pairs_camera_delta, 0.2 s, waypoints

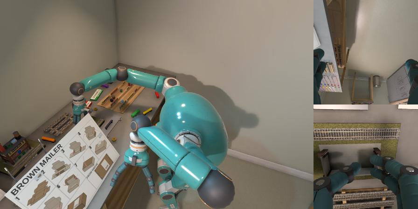R -445 114 1080, -10 84 54, -28 50 -82, 14, tips 0 -16 145, 12 15 146, -12 15 146. L -88 299 671, -15 97 18, 98 17 -13, 126, tips 0 75 145, 12 -74 147, -12 -74 147. Base. Camera 866, 6 -78 -63

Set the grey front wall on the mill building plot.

R: position x=+36 y=-30 z=+34 rotation rx=+0.9 ry=-8.5 rz=-7.7 grip=+1 thumb thumb_x=+0 thumb_y=+0 thumb_z=+0 index index_x=+0 index_y=+0 index_z=+0 middle middle_x=+0 middle_y=+0 middle_z=+0 | L: position x=+0 y=-1 z=+0 | base forward=+0 left=+0 turn_left=+0.0
